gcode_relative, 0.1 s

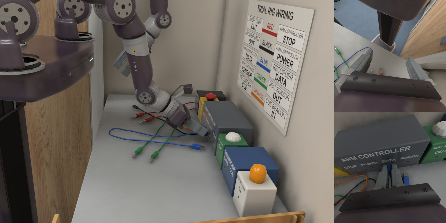R 509 88 48, 81 13 -56, 17 -99 1, 14. L 209 233 194, -56 -31 -77, -48 88 0, 94. Base. Camera 451 -835 483, -6 92 -38, 99 9 6

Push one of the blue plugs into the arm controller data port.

T1 G91 G1 X4.0 Y0.7 Z0.2 A0.0 B0.0 C0.0 S0.0
T2 G91 G1 X-0.4 Y0.0 Z0.1
